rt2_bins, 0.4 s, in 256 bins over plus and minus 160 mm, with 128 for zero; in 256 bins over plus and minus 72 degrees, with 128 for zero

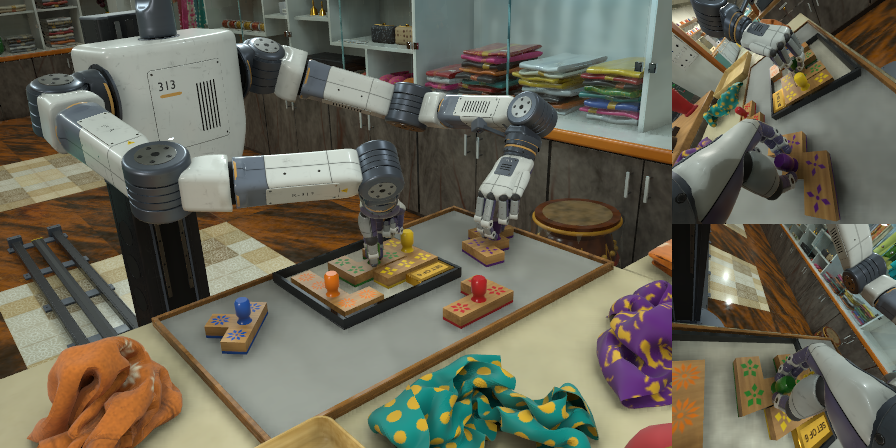R 513 94 51, -3 0 -100, -67 74 2, 12, tips 15 32 124, 24 60 125, 6 58 125, -10 43 56, -22 41 51. L 613 319 50, 0 0 -100, -9 100 0, 25, tips 15 -27 124, 24 -68 125, 6 -66 125, -10 -40 66, -22 -39 60. Base. Camera 1236 -640 546, -69 62 -39, 69 72 -7

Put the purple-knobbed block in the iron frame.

0 128 128 127 128 128 127 197 128 117 130 129 137 129 128 136 130 128 128 128 128 128 128 128 128 127 128 128 128 210 128 128 128 128 132 129 128 134 128 128 128 128 128 128 128 128 128 128
